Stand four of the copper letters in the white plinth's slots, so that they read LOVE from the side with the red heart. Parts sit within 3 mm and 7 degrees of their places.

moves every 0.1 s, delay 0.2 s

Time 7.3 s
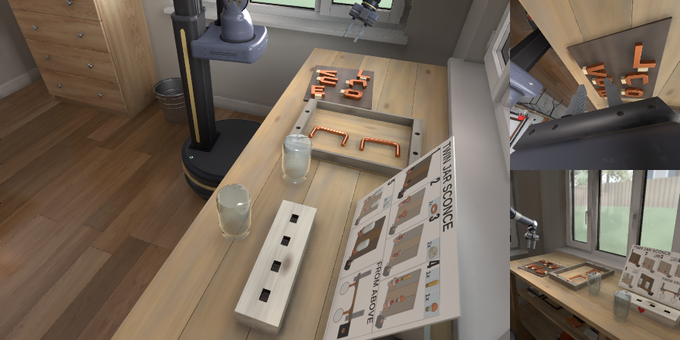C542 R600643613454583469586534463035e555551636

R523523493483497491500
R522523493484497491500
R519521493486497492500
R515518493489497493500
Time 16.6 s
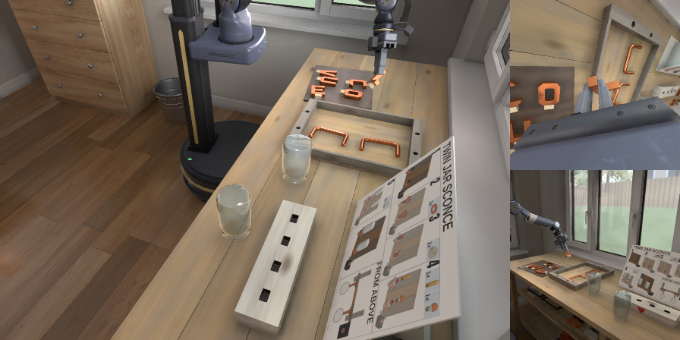C542 R606641528496588453517454413014e541553592

B490443500
B490438500
B489434501
R499500499 B489433501
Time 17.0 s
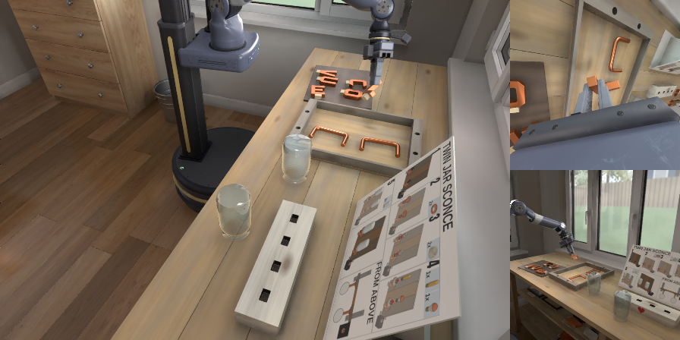C542 R596641507496588453516454413014e531553569

B489433500
B489436500
B490440500
B491445500
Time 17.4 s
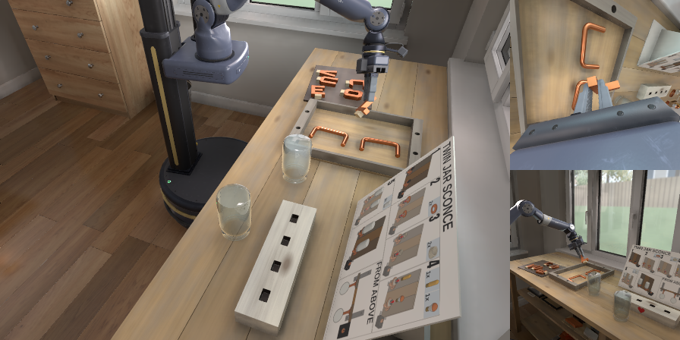C542 R584641479496588453517454413014e520553543

B492452500
B493459500
B494468500
B496478500
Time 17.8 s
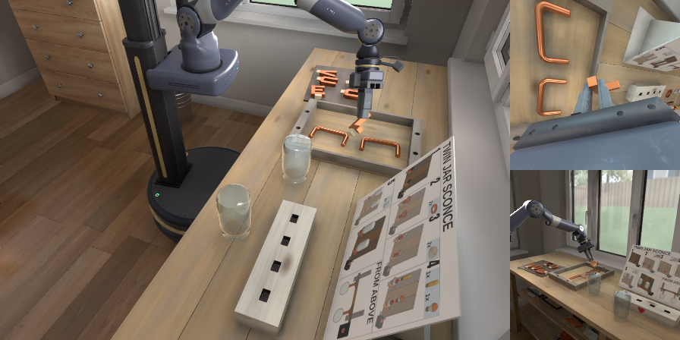C542 R575641458496588453517455413014e511553523

B498489500
hold
hold
hold
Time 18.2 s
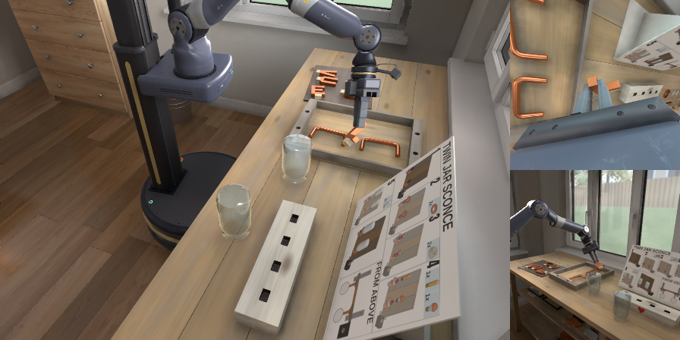C542 R572641451496588453517455412014e508553517

hold
R498499499500500499500
R495497493501500496500
R491495484501500492500
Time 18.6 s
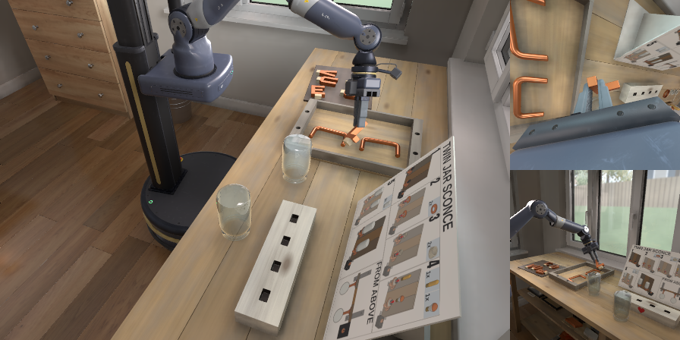C542 R572641451496588453517454413014e508553517

R485494474502501487500
R481493466504501484500
R477492463504501482500
R475492464504502481500
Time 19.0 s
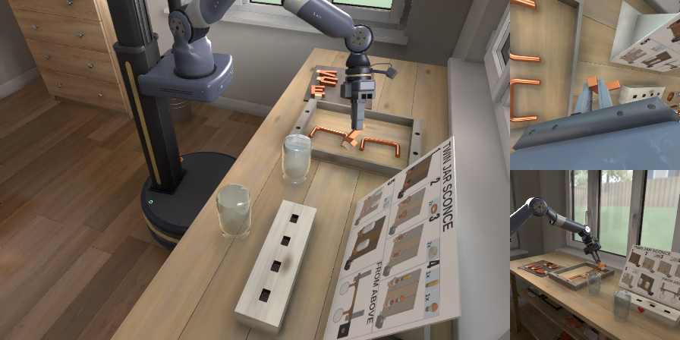C542 R567639443508589455509455411014e500547512

R473493465505503482500
R471493464506504482500
R468496463507505483500
R465498463508506484500
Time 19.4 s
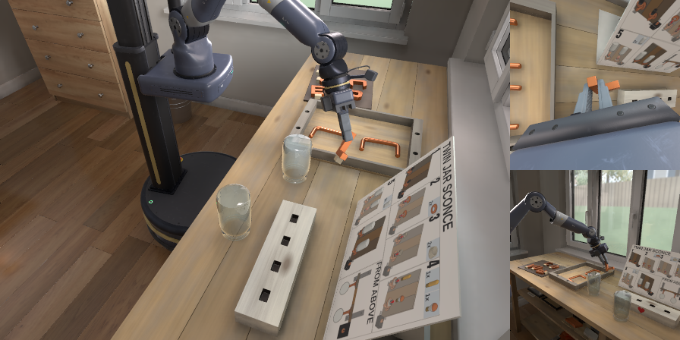C542 R557637427531587461494461408014e488543503

R466498466509505484500
R468497471510504484500
R465499472510504485500
R462502473510504486500
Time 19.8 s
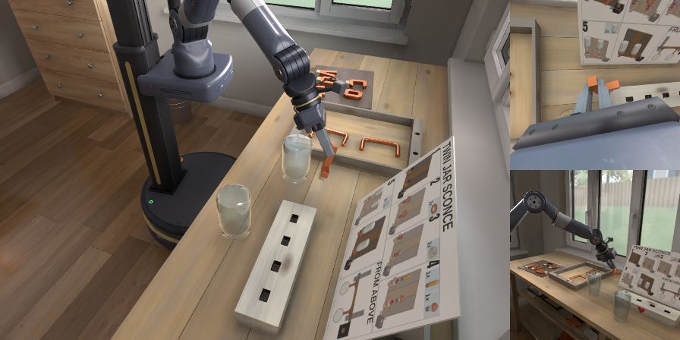C542 R542636412548581468478476406014e476546493

R459506474508504488500
R457510475506504490500
R460512478504504493500
R467512482503504495500
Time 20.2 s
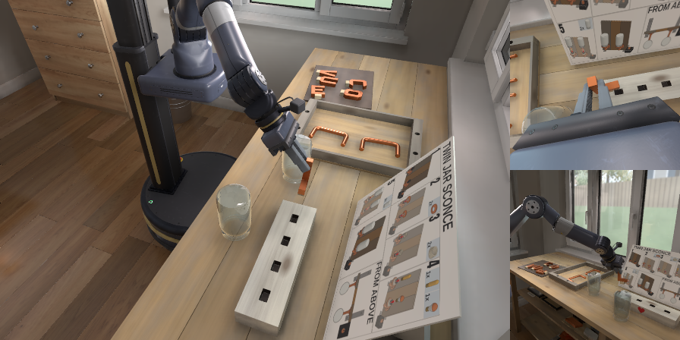C542 R525637400562574475469493405014e464552483

R479511488502503496500
R490510493
R497506497
hold
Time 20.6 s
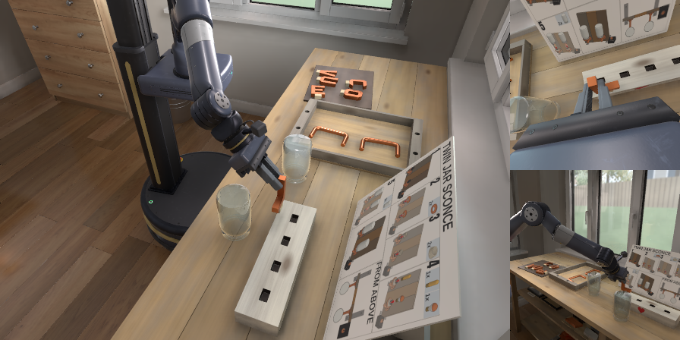C542 R513643393566570475464500407014e459558478

hold
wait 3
R501499502
hold
R500499502
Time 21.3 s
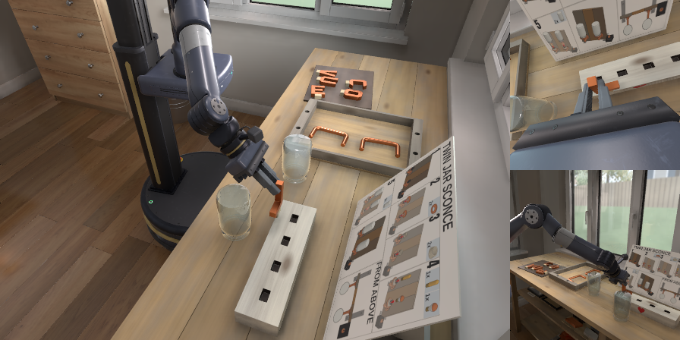C542 R513644392566571475464500407014e459558478

hold
hold
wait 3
R509500504501500499500
R519501507
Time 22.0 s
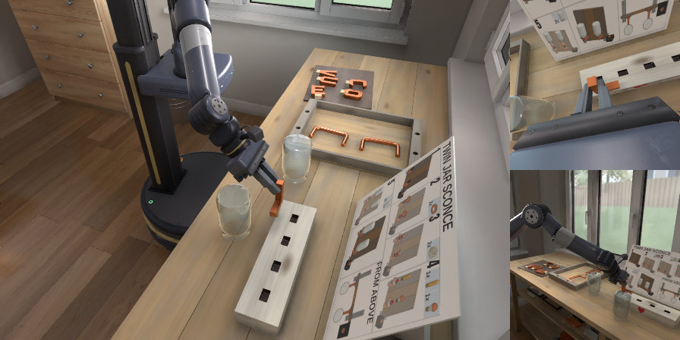C542 R513644392566571475464500407014e459558478

R524504505
R523506500
R517507498500501500500
R509507498
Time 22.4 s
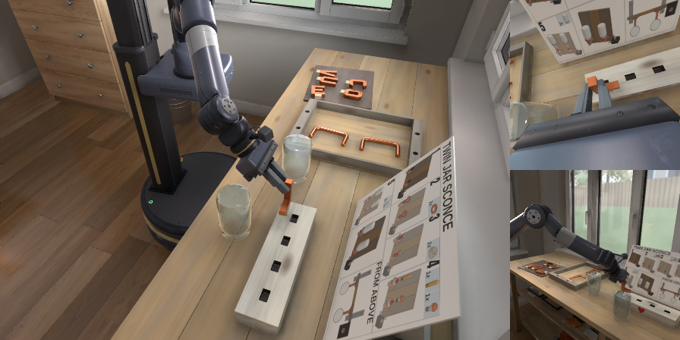C542 R521645394567570475464501407014e464561478

R503506500500500500500
R500507501
R499507501
R499508501
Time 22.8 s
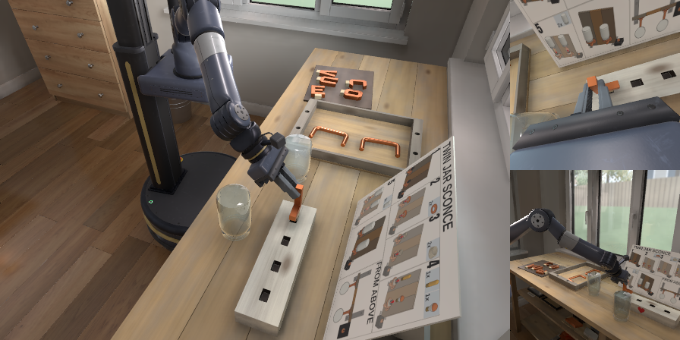C542 R525649393566571475464501407014e465563477

R500509501
R501509501
R500505501
hold
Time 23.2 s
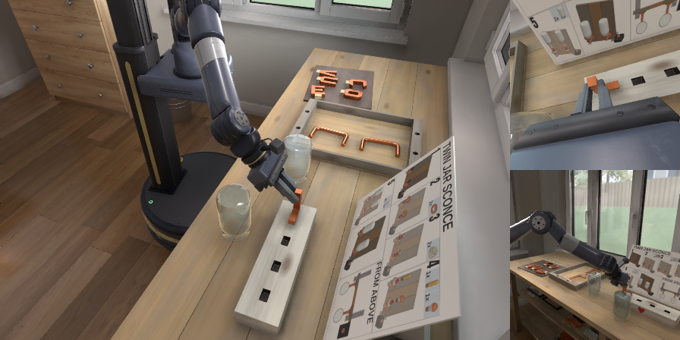C542 R525653393566571475464501407014e466566476

hold
R500500501500500500510
R500500501500500500509
R500500501
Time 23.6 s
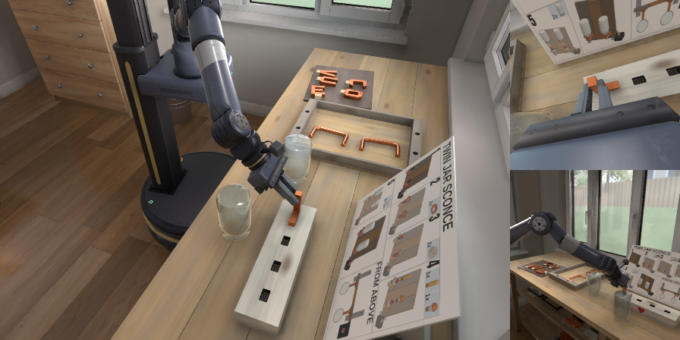C542 R525653393566570475464501407014e466566476

hold
R497495502
R492488503
R490479508501499500500
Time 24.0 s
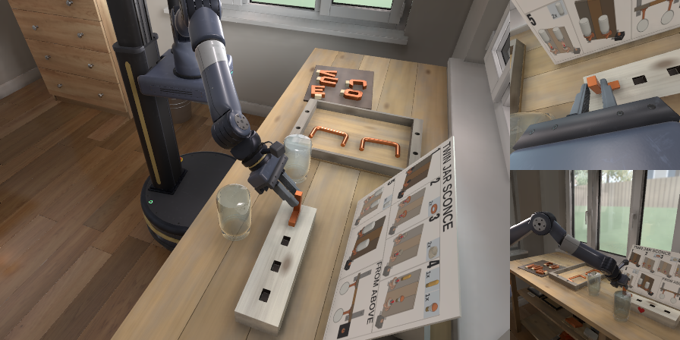C542 R524653393566570475464501407023e465565476

R492472516502498501500
R501469524504496502500
R515472532505494502500
R524476537506493502540
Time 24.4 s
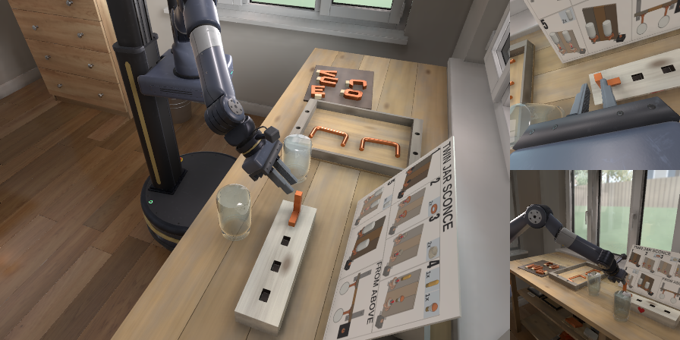C542 R522643399566572479467503406023e464556481

R526480540507493502540
R525483541507494503540
R524486541507494504538
R521490535506495505500
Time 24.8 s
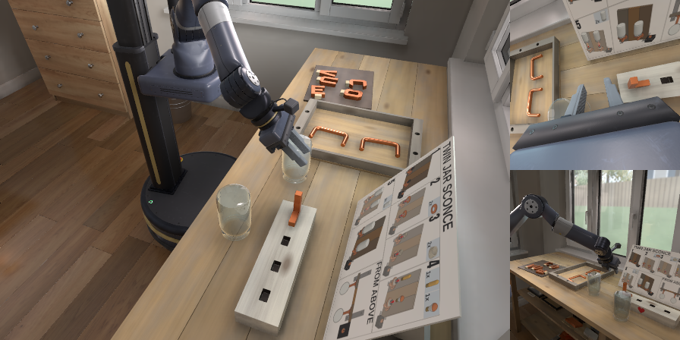C542 R533634415565575493476512404045e468547488

R515493524504497504500
R509495514503498502500
R503498506502499501500
hold
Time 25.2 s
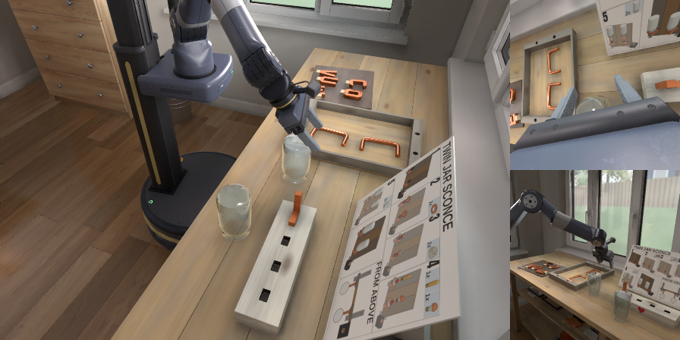C542 R540631426561579501480517404074e472544493

hold
R499499500
hold
hold
R499499500
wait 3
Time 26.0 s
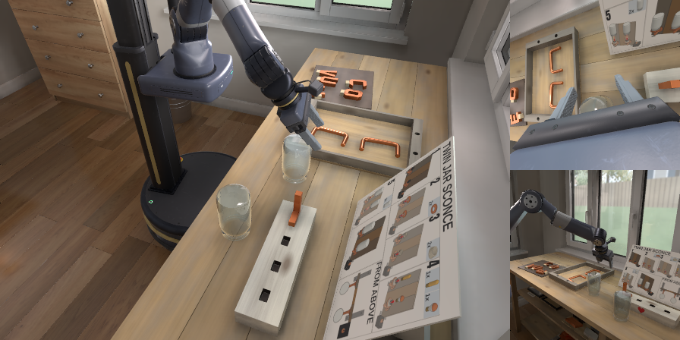C542 R540631426561579502480518404074e472544493

B501502500
B504508500
B507517500
B511526500
B515534500
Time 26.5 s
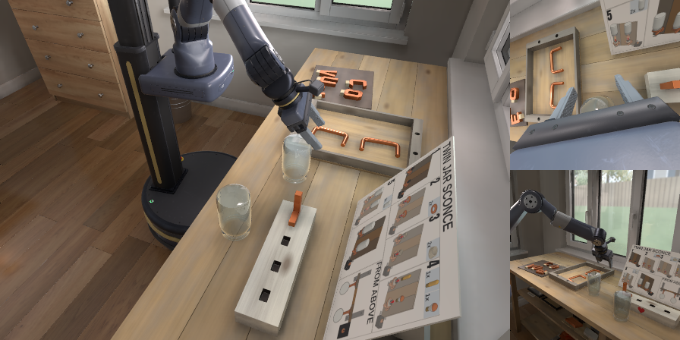C542 R542631429561579502480518404074e475544496

B519541500
B522547501
B524553501
B525558500
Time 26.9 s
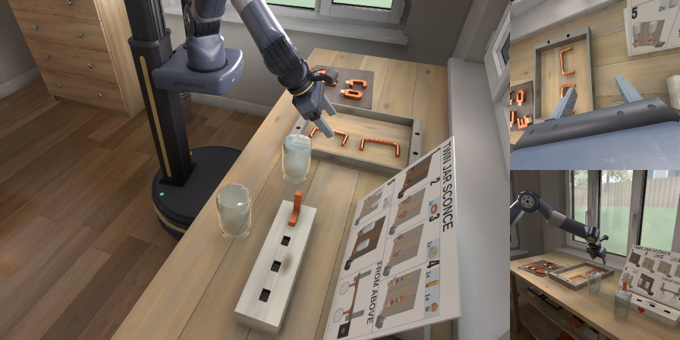C542 R554631444561579502480518404074e486544510

B527561500
B528563500
B529563501
B528563501
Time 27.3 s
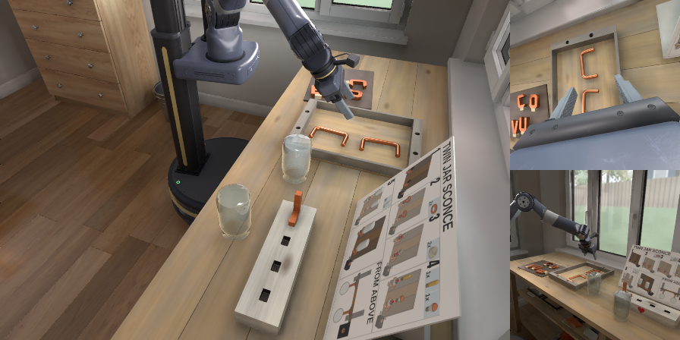C542 R572631467561579502480518404074e504544533

B528561500
B526558500
B524553500
B521548500
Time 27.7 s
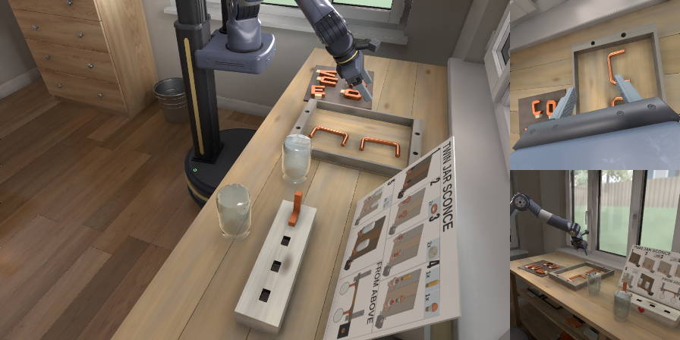C542 R590631490561579502480518404074e522544555

B518541500
B515534501
B512526501
B508517500
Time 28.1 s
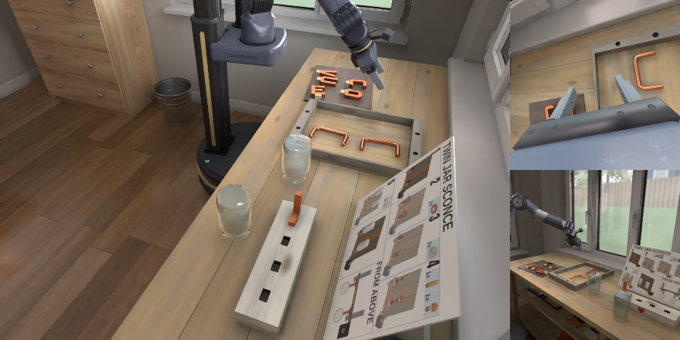C542 R603631506561580502481518403074e535544571

B504508500
hold
hold
hold
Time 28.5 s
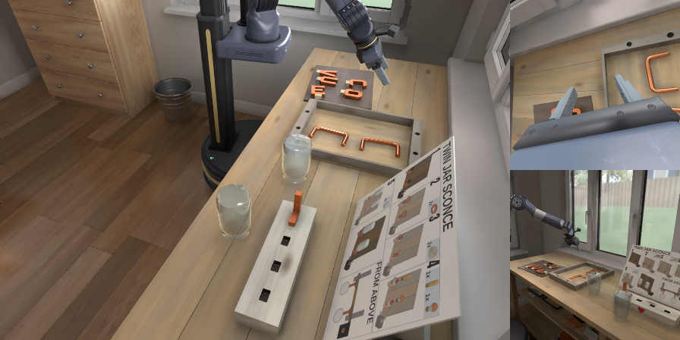C542 R606631510561579502481518403074e538544575

hold
R499502506503499502500
R498506513506498504500
R497511519510498507500
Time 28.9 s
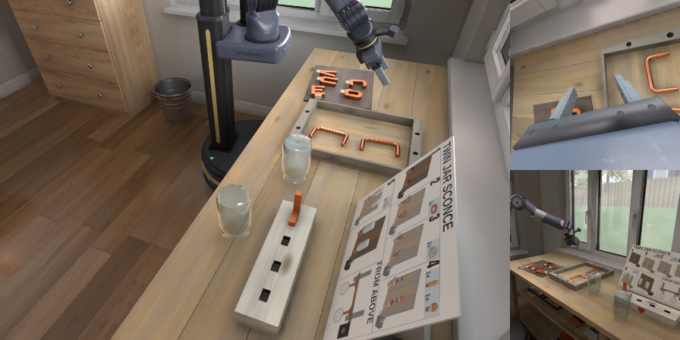C542 R606631510560580504481519404074e538544575

R496513523513498510500
R496514526514497512500
R496514527514497513500
R496514526513498514500
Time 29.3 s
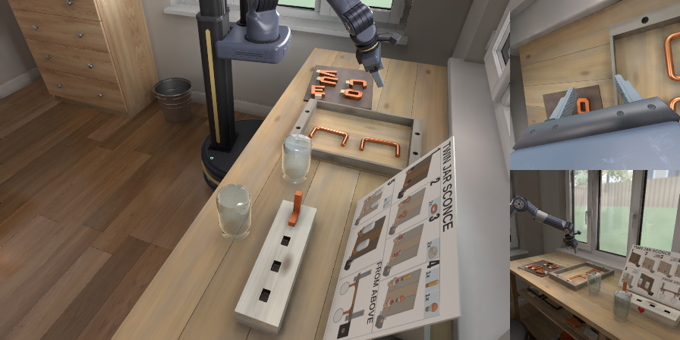C542 R605637519548585521481533408074e541548574

R495514524511498515500
R495513524509497516500
R494513523508497517500
R494512522506497517500
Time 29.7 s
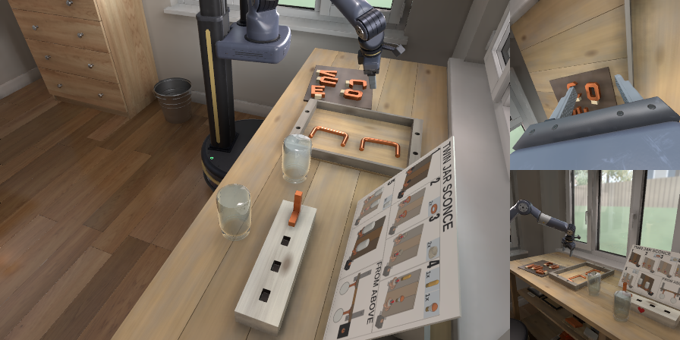C542 R603643530528589537476544414074e547553573

R495511520504498518500
R495511519502498518500
R496511518500498518500
R496511517499497519500
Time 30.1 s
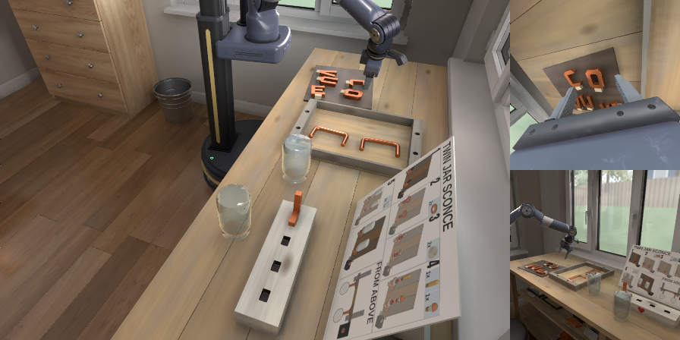C542 R601648539503590544467542416074e554558574

R496510516497497519500
R496511515495498518500
R497510514493498517500
R498510513492497516500
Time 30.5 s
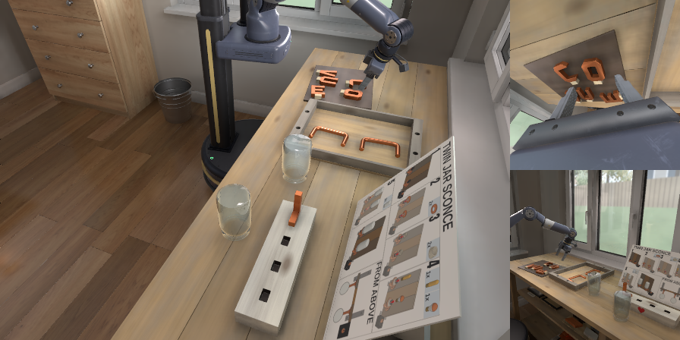C542 R599653545476588540460529413074e563563578

R499509512491497515500
R499509510491497514500
R498510509492498511500
R497510507495498507500
